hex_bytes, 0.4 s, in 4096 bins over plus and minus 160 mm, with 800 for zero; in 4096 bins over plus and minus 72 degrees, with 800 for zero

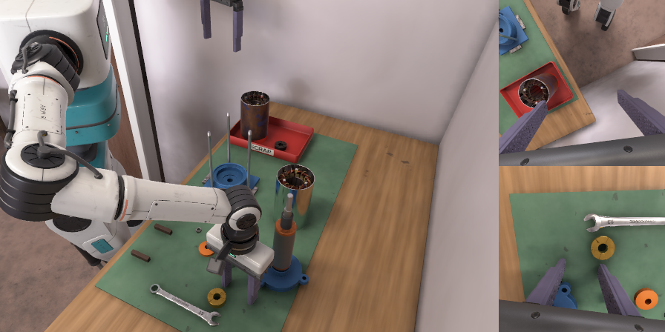R -5 714 420, 0 100 0, -81 0 58, 58. L -75 435 1097, 0 100 0, -71 0 71, 125. Base. Camera 737, 2 65 76, 100 -2 0

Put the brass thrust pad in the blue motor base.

87384370B8017FF78C8BB800800800800800800053800800800
